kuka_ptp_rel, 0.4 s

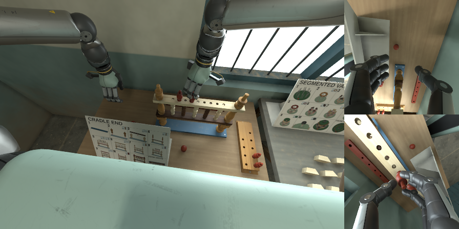R joints 114 16 -115 97 -65 28 21, 502 -35 1084, -13 8 -99, -86 49 15, 25, tips 0 -19 144, 23 5 142, 0 23 147, -23 7 142. L joints 116 53 -129 108 -68 9 -38, 500 331 1023, 0 -1 -100, 100 1 0, 59, tips 0 39 145, 23 -36 147, 0 -37 146, -23 -37 147. Torso joints 834. Base. Head 8 60. Camera 122 11 1543, 49 7 -87, 14 -99 0

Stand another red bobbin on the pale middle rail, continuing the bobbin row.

R: PTP_REL {A1 4.20, A2 3.84, A3 0.33, A4 4.52, A5 -1.67, A6 2.36, A7 -3.80}
R: GRIP(41.4)
R: SET_thumb({thumb_x 0.0, thumb_y -5.6, thumb_z 0.8})
R: SET_index({index_x 0.0, index_y 13.3, index_z 2.8})
R: SET_middle({middle_x 0.0, middle_y 1.3, middle_z -0.1})
R: SET_ring({ring_x 0.0, ring_y 12.2, ring_z 3.1})
L: PTP_REL {A1 0.07, A2 -0.04, A3 0.05, A4 0.14, A5 -0.08, A6 -0.01, A7 0.17}
L: GRIP(58.2)
